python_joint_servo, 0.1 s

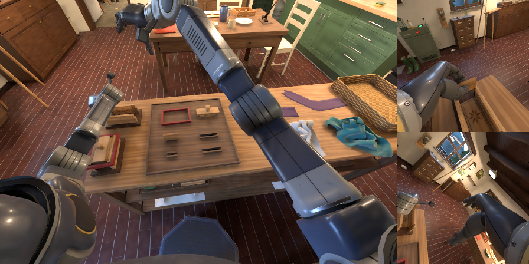R joints -25 91 -36 31 60 -51 -34, 633 281 453, 40 38 -84, 23 84 49, 96, tips 15 -12 123, 21 106 124, 4 106 125, -13 107 122, -28 104 102. L joints 47 58 -62 52 -2 -72 113, 632 560 129, 46 20 -86, 16 -98 -15, 5, tips 17 -41 123, 21 -61 123, 4 -60 123, -10 -40 66, -21 -39 60. Torso joints 579. Base. Camera 108 11 671, 59 6 -80, 11 -99 0
right.servo_j([-0.435, 1.595, -0.623, 0.549, 1.042, -0.882, -0.599])
right.gripper.move(0.096)
right.move_thumb(0.015, -0.012, 0.123)
right.move_index(0.021, 0.106, 0.124)
right.move_middle(0.004, 0.106, 0.125)
right.move_ring(-0.013, 0.107, 0.122)
right.move_little(-0.028, 0.104, 0.102)
left.servo_j([0.820, 1.019, -1.076, 0.915, -0.040, -1.253, 1.972])
left.gripper.move(0.005)
left.move_thumb(0.017, -0.041, 0.123)
left.move_index(0.021, -0.061, 0.123)
left.move_middle(0.004, -0.060, 0.123)
left.move_ring(-0.010, -0.040, 0.066)
left.move_little(-0.021, -0.039, 0.060)
torso.move(0.579)
base.move(0.000, 0.000, 0.000)

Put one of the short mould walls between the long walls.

left.servo_j([0.813, 1.017, -1.076, 0.900, -0.044, -1.243, 1.977])
left.gripper.move(0.000)
left.move_thumb(0.018, -0.058, 0.116)
left.move_index(0.021, -0.051, 0.120)
left.move_middle(0.004, -0.052, 0.119)
